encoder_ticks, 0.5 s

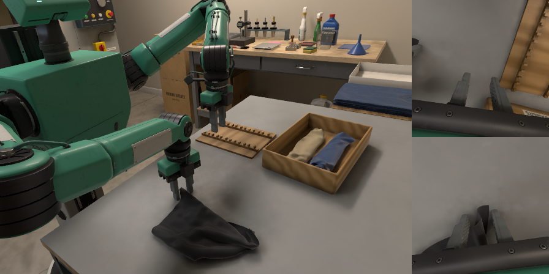R joints 96 20 -102 114 -90 79 -67, 456 -8 13, 1 -1 -100, 35 94 0, 37. L joints 131 41 -124 120 114 -72 60, 480 183 142, 0 -1 -100, 11 99 -1, 33. Torso joints 501. Base. Camera 830 -488 514, -45 76 -48, 87 48 -6
3137,2280,887,3347,1027,2947,1290,37,3535,2518,639,3414,3347,1231,2727,33,501,0,0,2048

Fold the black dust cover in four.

3132,2282,884,3345,1021,2943,1288,32,3534,2518,639,3412,3347,1231,2726,33,501,0,0,2048
